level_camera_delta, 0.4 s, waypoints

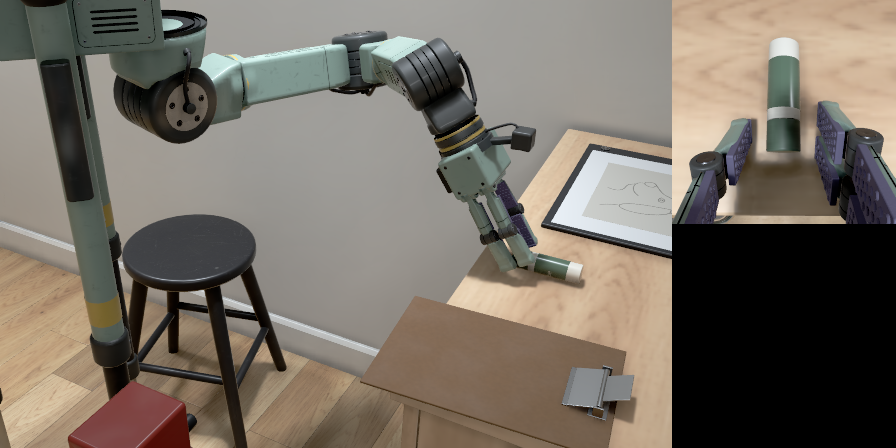R 239 487 813, 51 82 -27, -47 0 -88, 45. Camera 1300, 1 49 87, 100 -1 0

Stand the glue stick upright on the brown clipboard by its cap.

R500504500500501500500
